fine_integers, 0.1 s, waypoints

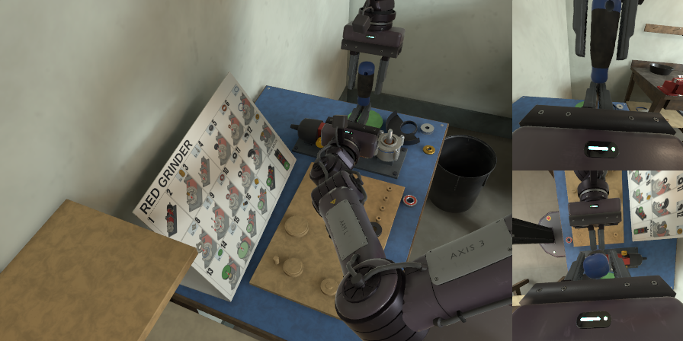R 451 -140 279, 0 32 -95, 100 0 0, 46. L 451 -144 213, 0 -100 0, -100 0 0, 5. Base. Camera 268 607 898, 36 -55 -75, -90 -43 -12
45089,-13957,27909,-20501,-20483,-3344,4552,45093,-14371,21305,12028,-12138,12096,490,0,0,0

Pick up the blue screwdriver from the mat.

45112,-13962,27815,-22111,-22091,-304,4552,45112,-14252,21335,12073,-12131,12057,0,85,5,1
